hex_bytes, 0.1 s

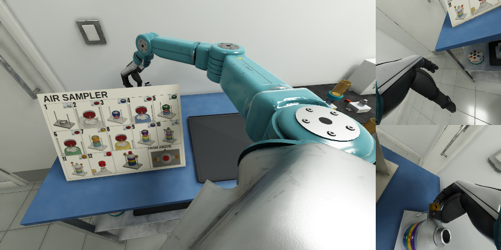R -238 363 574, 0 100 0, -95 0 31, 16, tips 13 31 124, 21 64 125, 4 61 124. L -353 468 -58, 5 100 -4, 79 -6 -61, 96, tips 15 12 123, 21 -106 124, 4 -106 125. Base. Head -53 46. Camera 1360, 0 72 70, 100 0 0

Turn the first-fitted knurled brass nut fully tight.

8008008007FC80194FFC9800800800800800800800800800800800800800800800000800800800800800800800800800800800800800800
